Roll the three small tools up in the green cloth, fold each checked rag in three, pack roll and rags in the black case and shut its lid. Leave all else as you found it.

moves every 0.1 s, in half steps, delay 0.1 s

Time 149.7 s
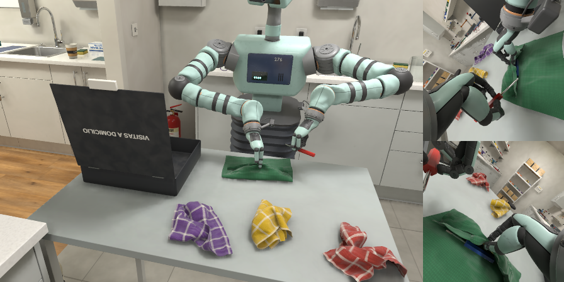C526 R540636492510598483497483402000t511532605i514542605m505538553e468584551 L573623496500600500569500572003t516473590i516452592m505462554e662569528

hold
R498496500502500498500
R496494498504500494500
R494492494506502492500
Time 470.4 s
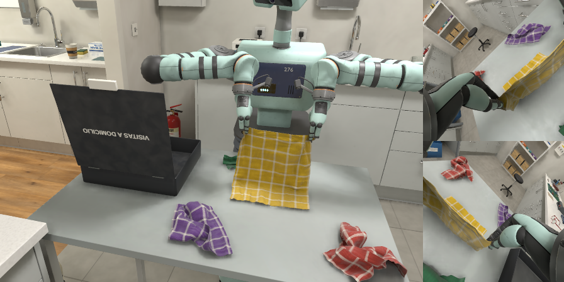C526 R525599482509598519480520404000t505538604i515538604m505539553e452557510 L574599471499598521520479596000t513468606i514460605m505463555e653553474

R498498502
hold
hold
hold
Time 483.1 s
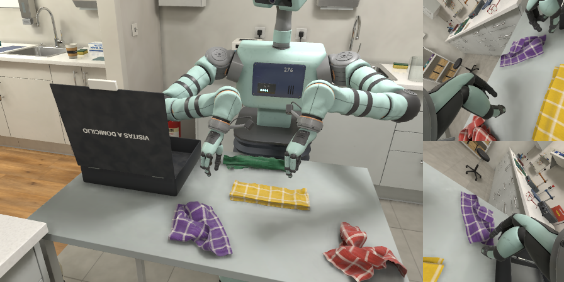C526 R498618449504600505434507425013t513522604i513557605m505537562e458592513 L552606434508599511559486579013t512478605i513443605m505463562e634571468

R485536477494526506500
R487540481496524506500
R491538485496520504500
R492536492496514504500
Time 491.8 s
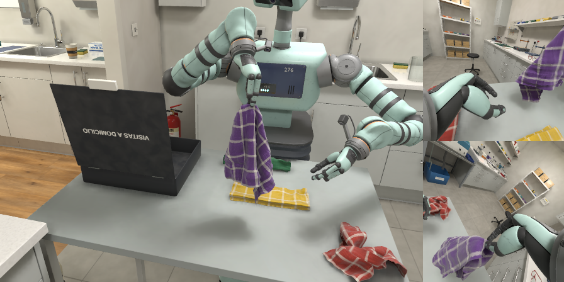C526 R522558436501600491514491401000t513533603i514545604m506538553e471563497 L567609434420558517520500598013t512478605i513443605m505463562e665600494

R500496504500498500500
hold
hold
hold
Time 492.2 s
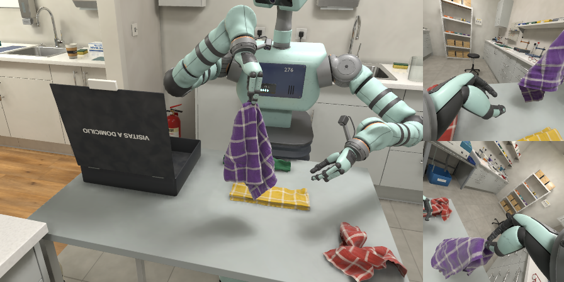C526 R522558436501600491514491401000t513533603i514545604m506538553e472563496 L567609434420557517520500598013t512478605i513443605m505463562e665600494

hold
L498496504
hold
R498496504
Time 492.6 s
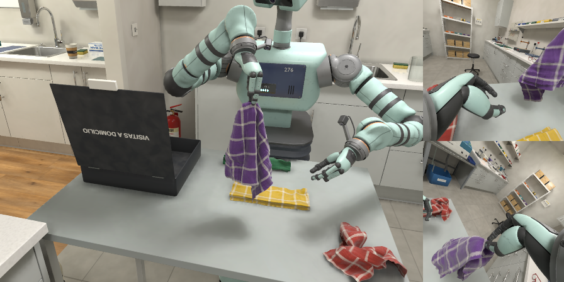C526 R522558436501600491514491401000t513533603i514545604m506538553e472563496 L567609434420557517520500598013t512478605i513443605m505463562e665600494

hold
hold
hold
hold
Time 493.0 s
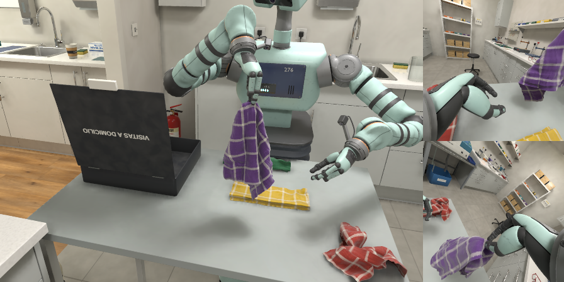C526 R522558436501600491514491401000t513533603i514545604m506538553e471563497 L567609434420557517520500598013t512478605i513443605m505463562e665600494

hold
hold
hold
hold
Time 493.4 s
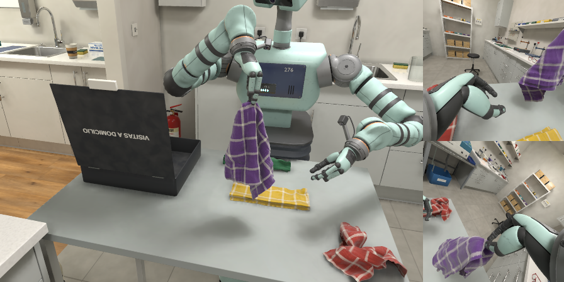C526 R522558436501600491514491401000t513533603i514545604m506538553e471563497 L567609434420557517520500598013t512478605i513443605m505463562e665600494

hold
hold
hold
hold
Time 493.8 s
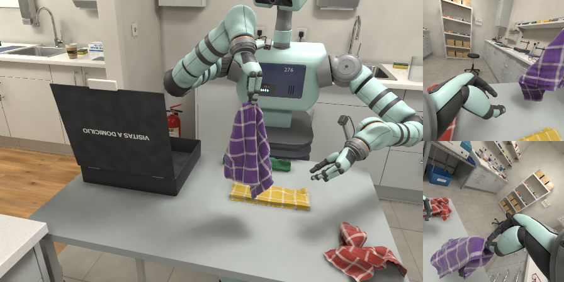C526 R522558436501600491514491401000t513533603i514545604m506538553e471563497 L567609434420557517520500598013t512478605i513443605m505463562e665600494

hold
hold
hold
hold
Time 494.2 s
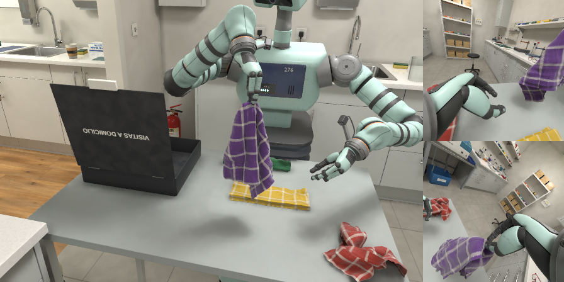C526 R522558436501600491514491401000t513533603i514545604m506538553e471563497 L567609434420557517520500598013t512478605i513443605m505463562e665600494

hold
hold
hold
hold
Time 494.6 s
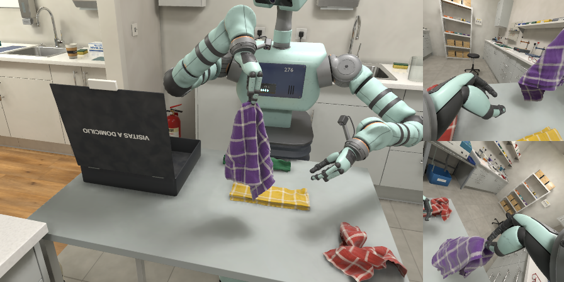C526 R522558436501600491514491401000t513533603i514545604m506538553e471563497 L567609434420557517520500598013t512478605i513443605m505463562e665600494

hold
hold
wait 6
R502498508500496500500 L500496502500504500500
R503498512500492500500 L500494500500506500500
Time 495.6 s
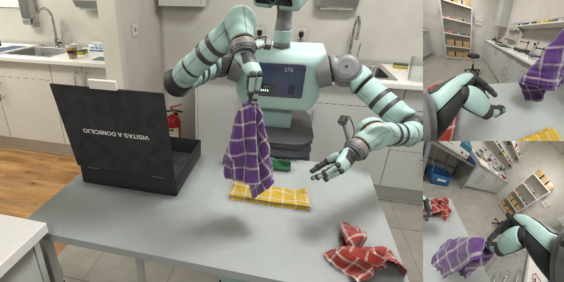C526 R522558436501600491515491402000t513533603i514545604m506538553e471564497 L567609435420557517521500598013t512478605i513443605m505463562e665600494

R503496514502486500500 L498494500502508500500
R505496518502480500500 L498494498502512500500
R507498522502476502500 L500494496502514500500
R508498527502472502500 L500492496502516498500
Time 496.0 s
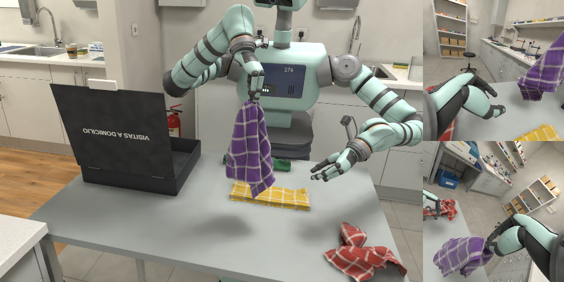C526 R524558439502600492527492404000t513533603i514545604m506538553e470565497 L567608434421557524528499596013t512478605i513443605m505463562e665598492

R508496529504470500500 L500492496502518498500
R508496529504470500500 L500490496504518500500
R508496529502472500500e504514498 L498490496504518500500
R510496529502472500500 L498492496502518500500
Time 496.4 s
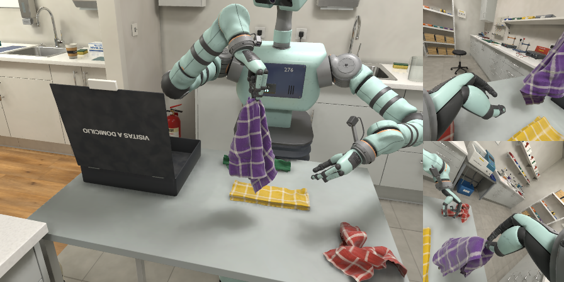C526 R526558445502600495548494413000t513533603i514545604m506538553e470567498 L568607433426556536541496591013t512478605i513443605m505463562e662596488

R510498527504470502500 L500492494502516500500
R512498527504470504500 L498490496502516500500
R514496527504470502500 L496488498504518498500
R514496527504470502500 L496486498504518498500
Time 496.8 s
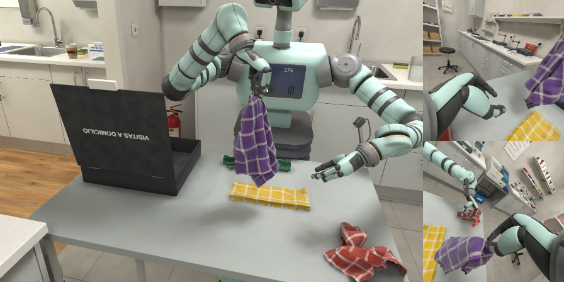C526 R529558450501600497567497426000t513533603i514545604m506538553e470567497 L567606432431555547553494585013t512478605i513443605m505463562e658595484

R514498527504470504500 L494488500502518498500
R514498527504470504500e512502495 L494488500502518498500
R514496527504472504500e514502495 L496486500502516498500
R515498525504472504500 L496486500502516498500
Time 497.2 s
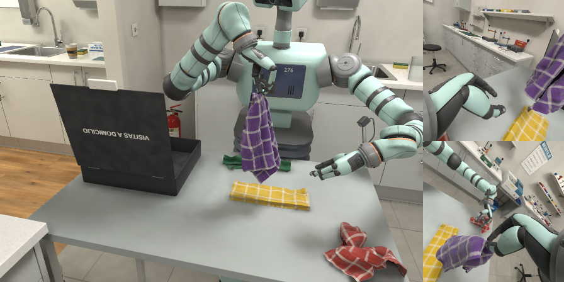C526 R532558456498600500582501443000t512533603i514545604m506538553e472567496 L567603431439555557564492576013t512478605i513443605m505463562e652592480

R515498525504470504500 L494488500502518498500
R515498525504470504500 L490488499502518500500
R515496521502472504500 L484484503502518498500
R515496515502472504500 L478482507502520498500
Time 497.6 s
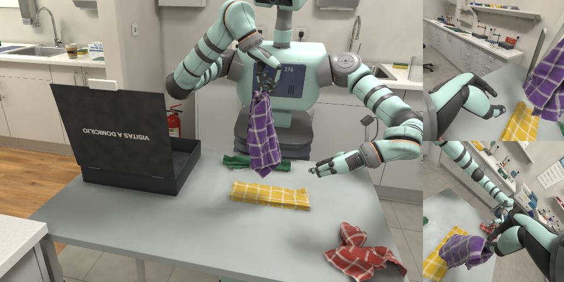C526 R535559461494600502593506463000t512534603i514545604m506538553e474565495 L565601431448554566574490566013t512478605i513443605m505463562e646589476

R515496513502470504500 L473482510502520498500
R515498511502470504500 L471484510502518496500
R517498511500472506500e527494490 L469484510502520496500
R517496511500472506500 L469482510502520498500
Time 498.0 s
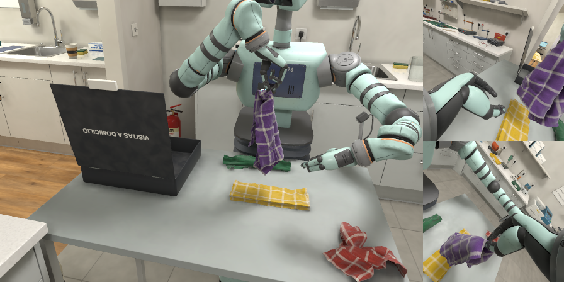C526 R539559463490600501599510486000t512534603i514545604m506538553e479563494 L560598432460553574583487554013t512478605i513443605m505463562e636585471

R515496511502470506500 L469482512502520498500
R513498511502472506500e512476495 L467482514502520498500
R512496509500474506500t502506498e510476497 L459484522502520498500e434490490
R510496505498476508500e512476497 L450486527500520498500e428498496
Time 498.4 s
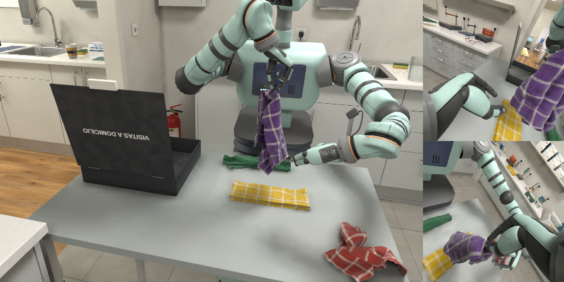C526 R542558465485599499599515508000t512534603i514545604m506538553e482558493 L553595435473552581590485540013t512478605i513443605m505463562e624581468

R508498502498476508500e512474499 L444486531500520498500e426492498
R508498502498476508500e512478497 L444486533500520498500e428484500
R506496502498480508500e514482497 L452488531500518498500e436484502
R506496502498484506500 L460490526500514498500e442488505
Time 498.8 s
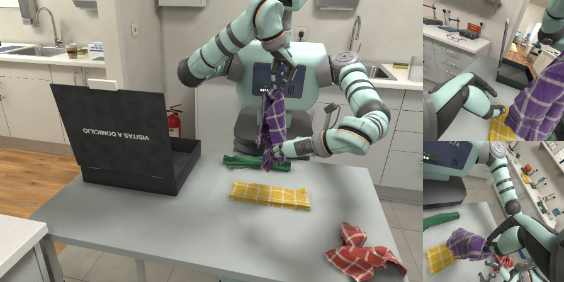C526 R544558464480598494594521526000t512534603i514545604m506538553e484553492 L542593441487552584595483525013t512478605i513443605m505463562e610579468

R506498502498488504500e506486500 L471492520500510500500e452490503
R504498504500492504500 L481494515498508500500e466490504
R502496504500496502500 L491494510
L498496506
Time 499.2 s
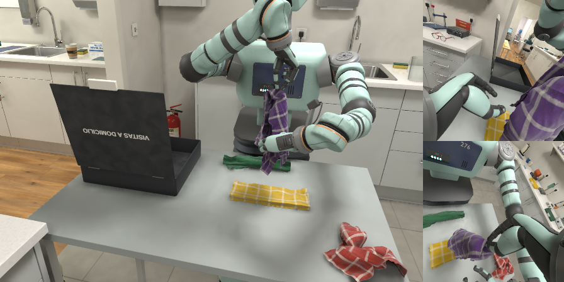C526 R545558464477597492591524533000t512534603i514545604m506538553e485550492 L536592444494552585597482518013t512478605i513443605m505463562e603578469

hold
hold
R500498502
hold
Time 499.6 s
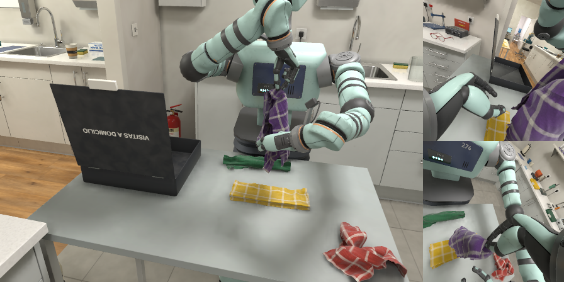C526 R545558464477597491591524533000t512534603i514545604m506538553e485550492 L536592444494552585597483518013t512478605i513443605m505463562e603578469

hold
L504496504
hold
L502498504
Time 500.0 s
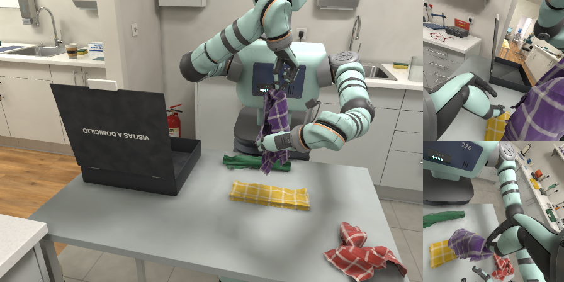C526 R545558464477597491591524533000t512534603i514545604m506538553e485550492 L536592444494553585597483518013t512478605i513443605m505463562e604578469

hold
hold
hold
hold
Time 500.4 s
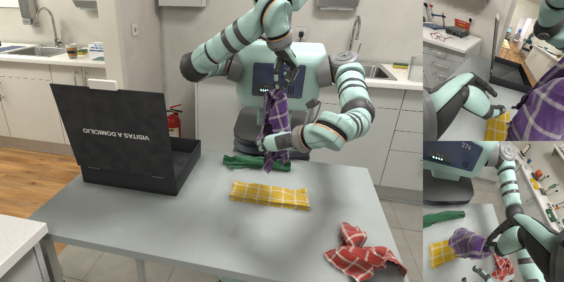C526 R545558464477597491591524533000t512534603i514545604m506538553e485550492 L536592444494552585597483518013t512478605i513443605m505463562e604578469

hold
hold
hold
hold
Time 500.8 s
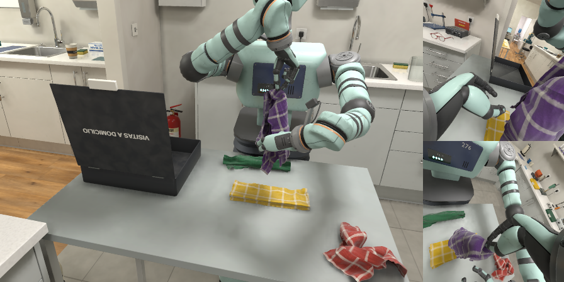C526 R545558464477597491591524533000t512534603i514545604m506538553e485550492 L536592444494552585597483518013t512478605i513443605m505463562e604578469

hold
hold
hold
hold
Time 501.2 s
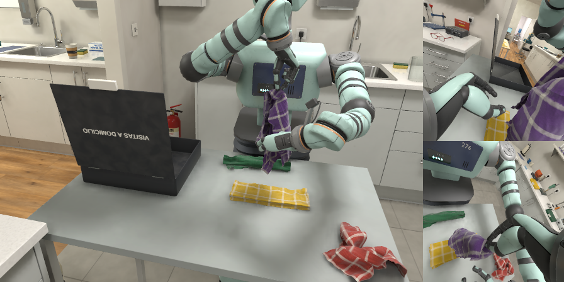C526 R545558464477597491591524533000t512534603i514545604m506538553e485550492 L536592444494552585597483518013t512478605i513443605m505463562e604578469

hold
hold
hold
hold
hold
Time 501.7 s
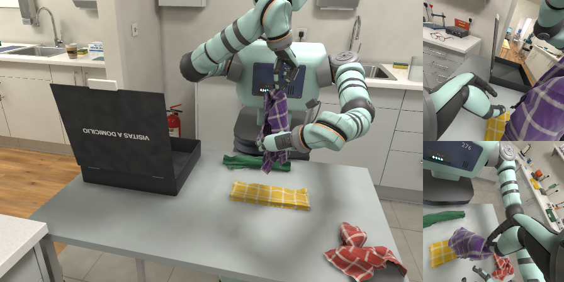C526 R545558464477597491591524533000t512534603i514545604m506538553e485550492 L536592444494552585597483518013t512478605i513443605m505463562e604578469

hold
hold
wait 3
L500498508
L499502514500502500500
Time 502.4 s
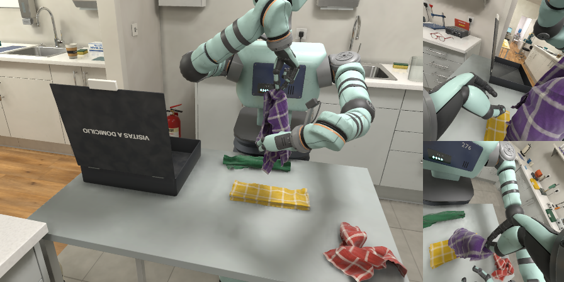C526 R545558464477597491591524533000t512534603i514545604m506538553e485550492 L536592445494552585597483518013t512478605i513443605m505463562e604579469

L499504518
L499506522500502500500
L496510528
L496512532500502500500
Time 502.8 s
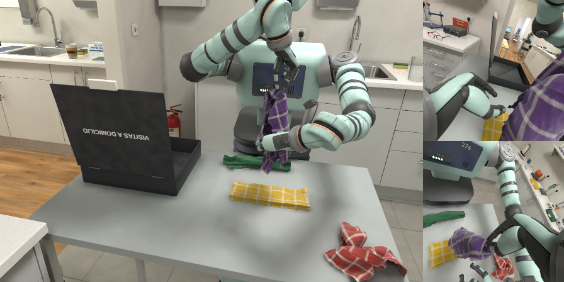C526 R545558464477597491591524533000t512534603i514545604m506538553e485550492 L535594448495552585597482516013t512478605i513443605m505463562e606583470

L496512532502504500500
L496514532
L498514532500502500500
L500512532
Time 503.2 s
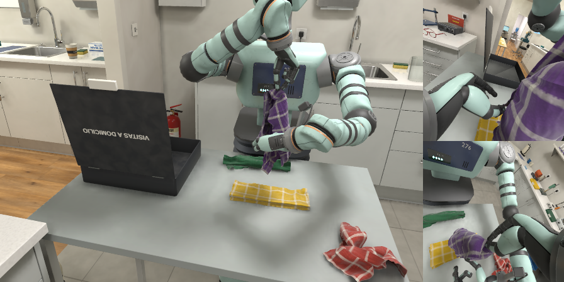C526 R545558464477597491591524533000t512534603i514545604m506538553e485550492 L534597455497552585597482514013t512478605i513443605m505463562e609589471

L498510528
L501510522
L501506518
L499504512
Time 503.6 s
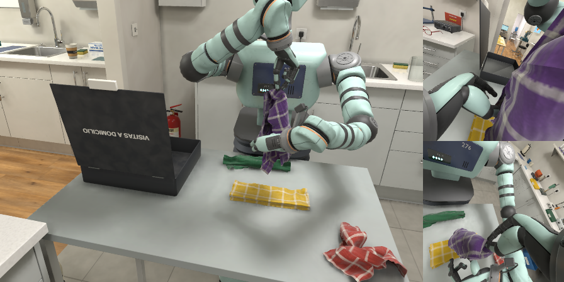C526 R545558464477597491591524533000t512534603i514545604m506538553e485550492 L534600460497552585597482514013t512478605i513443605m505463562e611593473

L500500508
hold
L502498502
hold
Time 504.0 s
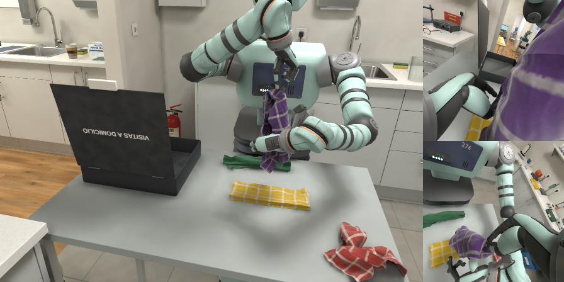C526 R545558464477597491591524533000t512534603i514545604m506538553e485550492 L534601461497552585597482514013t512478605i513443605m505463562e611594473

hold
hold
hold
hold
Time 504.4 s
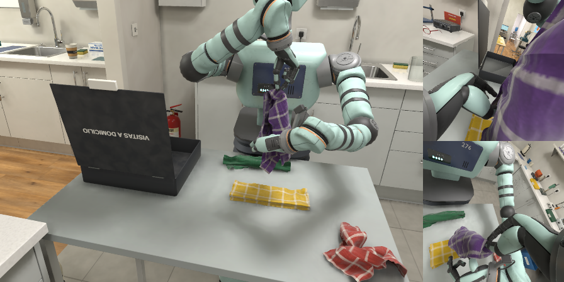C526 R545558464477597491591524533000t512534603i514545604m506538553e485550492 L534601461497552585597482514013t512478605i513443605m505463562e611594473

hold
hold
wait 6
Lt500496500i500502500
Lt500494500i500504500
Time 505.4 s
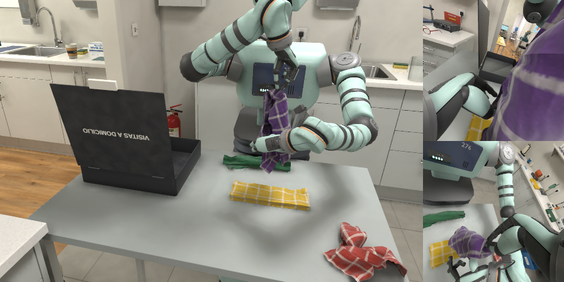C526 R545558464477597491591524533000t512534603i514545604m506538553e485550492 L534601461497552585597482514012t512478605i513443605m505463562e611594473

Lt500494500i500504500
Lt500495500i500504500
Lt500495500i500504500
Lt500495500i500505500
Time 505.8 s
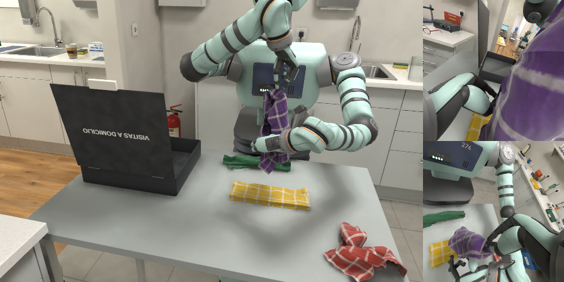C526 R545558464477597491591524533000t512534603i514545604m506538553e485550492 L534601461497552585597482514003t513471605i513447605m505463562e611594473

Lt500495500i500505500
Lt500495500i501505500
Lt500494500i501505500
Lt500494500i501505500
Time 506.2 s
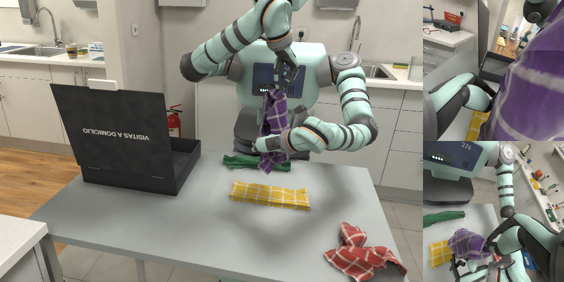C526 R545558464477597491591524533000t512534603i514545604m506538553e485550492 L534601461497552585597482514000t513466605i514453606m505463562e611594473

Lt500493499i501506499
Li501508498
Lt500492498i500506498
Lt501487496i502511496m500501499
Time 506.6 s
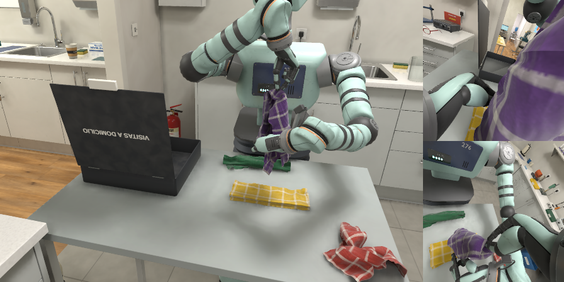C526 R545558464477597491591524533000t512534603i514545604m506538553e485550492 L534601461497552585597482514000t513466606i514453606m505463562e611594473

Lt501486496i502511497m500500497
L502496504
Lm500500497
L502496502m500500497
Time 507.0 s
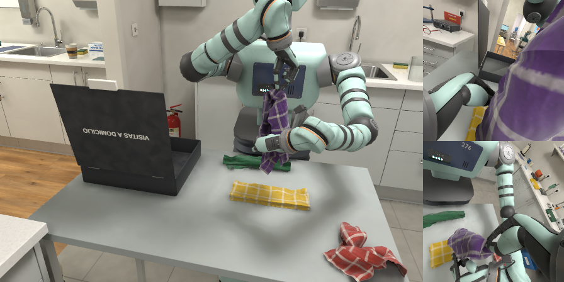C526 R545558464477597491591524533000t512534603i514545604m506538553e485550492 L534601461497552585597482514000t513465606i514453606m505463560e612594473

Li501512496
L502498502m500500497
L504498502t501486496
Lm500500498
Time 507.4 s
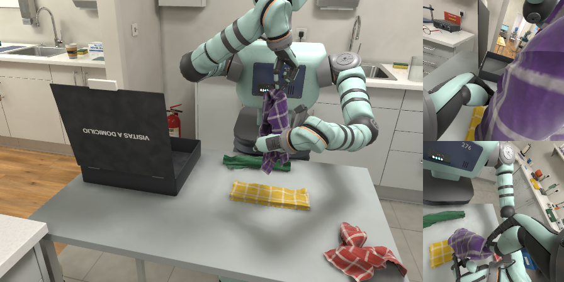C526 R545558464477597491591524533000t512534603i514545604m506538553e485550492 L535601461497552585597482514000t513465606i513453606m505463556e612594473

Lm500500498
L500496504
hold
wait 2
R498496502500504500500 L502496498500498502500
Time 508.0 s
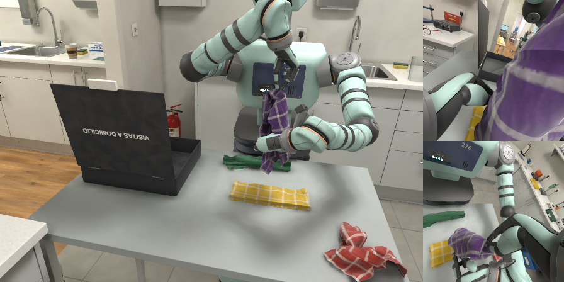C526 R545558464477597491591524533000t512534603i514545604m506538553e485550492 L535601461497552585597482514000t513465606i513453606m505462555e612594473

R496496502500508498500 L504492492498496502500
R492496500502514498500 L505490486498496500500
R490494499502520496500 L505486482498494502500
R488494499502524496500 L507484478498492502500
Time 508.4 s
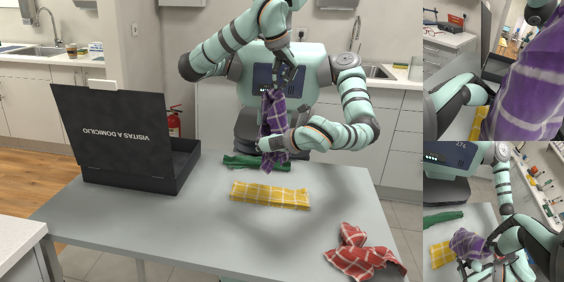C526 R543558464478597495595522523000t512534603i514545604m506538553e483550493 L536599458493553585597484518000t513465606i513453606m505462555e613593473

R486494499504528496500 L510482475496490502500
R484494497504530494500 L512480471496488502500
R484494497502530494500 L512480471496488502500
R484494497502530494500 L514480473494488502500
